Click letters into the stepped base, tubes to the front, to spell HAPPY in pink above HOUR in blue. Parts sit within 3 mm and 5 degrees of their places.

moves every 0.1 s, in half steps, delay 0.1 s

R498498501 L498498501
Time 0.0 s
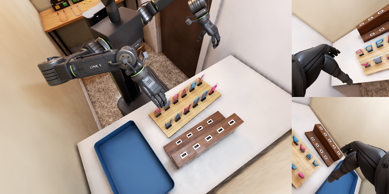C556 R489624330500600500575500434081t513490603i518589604m503590605r489590602l476588586e396588345 L563634415500600500425500566080t513510603i518411604m503410605r489410602l476412586e545592507

hold
Li501500500r500509501l500502501
Lm501500500r500536496l502520506
Li502500500m502500500r502554473l505545497
Lr502545457l506552474
Lr502522461l504534460
Lr501504479l502512467
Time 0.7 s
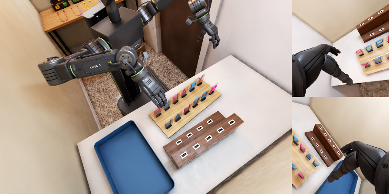C556 R489624330500600500575500434081t513490603i518589604m503590605r489590602l476588586e396588345 L563634415500600500425500566080t513510603i520411604m505410605r491467565l482468566e545592507

Ll500501487
Ll501500498
R498496504 L499496503r500500498l500500498
R498488504e502488499 L499488503l501500498e502488499
R498474501e502474499 L498474501e501476497
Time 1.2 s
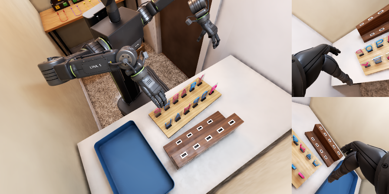C556 R489623330500600500575500434081t513490603i518589604m503590605r489590602l476588586e396588345 L563633415500600500425500566080t513511603i520411604m505410605r492467557l482468551e545592507

R498458501e502460499 L497458502r500500499l500499499e501460497
R498446501e503450501 L497446502e501450497
R498434501e504444502 L497434502e499444498
R498436501e503444501 L498436501r500499499e499444498
R499442503e503446501 L498442501e501446497
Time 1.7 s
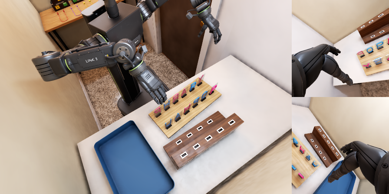C556 R489612330500600500575500434081t513490603i518589604m503590605r489590602l476588586e396578346 L562622415500600500425500566080t513511603i520411604m505410605r492467556l482467550e544582507

R498446504e502448499 L499446503e501448497
R499446503e502448499 L499448503e501448497
R498446501e502448499 L499446503e501448497
R498448501e502448499 L498448501e501448497
R497448502e502448499 L498446501e501448497
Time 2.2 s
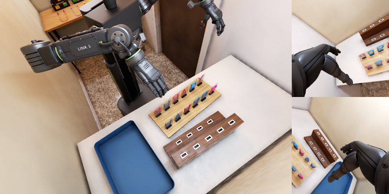C556 R489602330500600500575500434081t513490603i518589604m503590605r489590602l476588586e396566346 L563612415500600500425500566080t513511603i520411604m505410605r492466555l482467550e544570507

R497446502e502448499 L498448501e501448497
R497446502e502448499 L497446502e501448497
R498444501e503446501 L497446502e501446497
R498448501e504446500 L497448502e501448497
R499446503e504446500 L498446501e501448497
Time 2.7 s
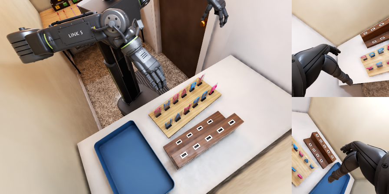C556 R489591330500600500575500434081t513490603i518589604m503590605r489590602l476588586e396555346 L563601415500600500425500566080t513511603i520411604m505410605r492466555l482467550e544559507

R499448503e503448498 L498448501e501448497
R499450503e502448499 L499448503e501448497
R497456502e502450499 L499456503e502450499
R497466502e501458497 L499466503e502458499
R497478502 L498480501
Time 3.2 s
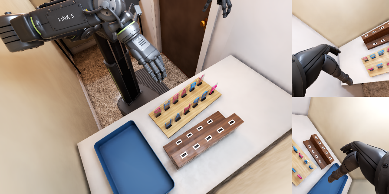C556 R489580330500600500575500434081t513490603i518589604m503590605r489590602l476588586e396545346 L563590415500600500425500566080t513511603i520411604m505410605r492466555l482467550e545549507

L497490502
hold
hold
B500501499
B500503493
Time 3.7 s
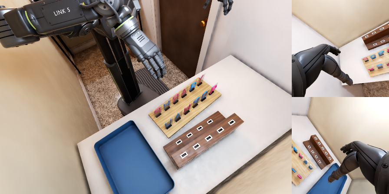C556 R489579330500600500575500434081t513490603i518589604m503590605r489590602l476588586e396543346 L563589415500600500425500566080t513511603i520411604m505410605r492466555l482467550e545547507

B501507483
L499498503 B502511472
B503515462
B503519453
B504523444
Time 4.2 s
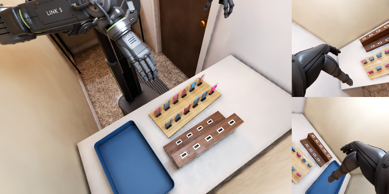C556 R481579328500600500569500427081t513490603i518589604m503590605r489590602l476588586e388543354 L562589406500600500431500573080t513511603i520411604m505410605r492466555l482467550e554547498

B504525437
B505528430
B506530425
B507532420
B507533417
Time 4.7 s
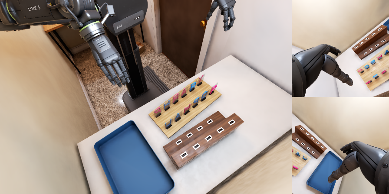C556 R458579328500600500549500413081t513490603i518589604m503590605r489590602l476588586e374543376 L556589384500600500451500587080t513511603i520411604m505410605r492466555l482467550e571547474

B506534415
B506534415
B507533417
B507532419
B506531423
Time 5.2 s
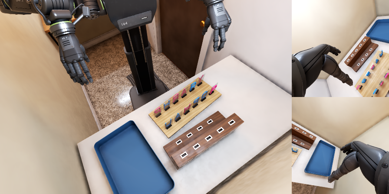C556 R432579335500600500521500402081t513490603i518589604m503590605r489590602l476588586e365543406 L541589360500600500479500598080t513511603i520411604m505410605r492466555l482467550e582547441

B505529428
B505526434
B504523441
B504520449
B503517458
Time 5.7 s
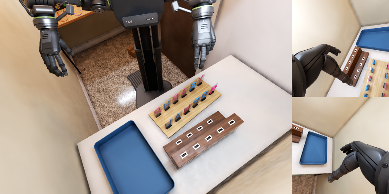C556 R412579346500600500497500400081t513490603i518589604m503590605r489590602l476588586e365543429 L525589343500600500503500600080t513511603i520411604m505410605r492466555l482467550e584547414

B502513467
B501509478
B501505489
hold
hold
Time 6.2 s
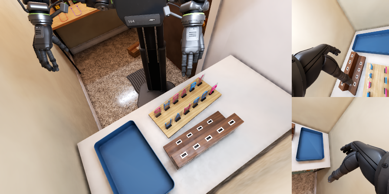C556 R406579351500600500488500401081t513490603i518589604m503590605r489590602l476588586e366543437 L518589339500600500512500599080t513511603i520411604m505410605r492466555l482467550e583547406

L500502504i500501500
L513518513500504500500t500494501i500509501m500506500
L532538524500512500500t500489501i500514501m500512500
L549560535500530500500t500489501i500514501m500512500
L559574540500548500500t500488500i500512500m500512500
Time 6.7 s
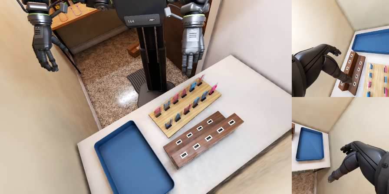C556 R406579351500600500488500401081t513490603i518589604m503590605r489590602l476588586e366543436 L522594341500600500518500598066t513501605i520424605m505421605r492466555l482467550e589552409

L561582544500564500500t500488500i500510500m500512500
L560584545500570500500t500489500i500504500m500511500
L556582543500574500500t500494500i500504500m500505500
L555582541500574500500t499500500i500501500
L555582541500574500500t500489499i500507499m500505499r500500499l500500499
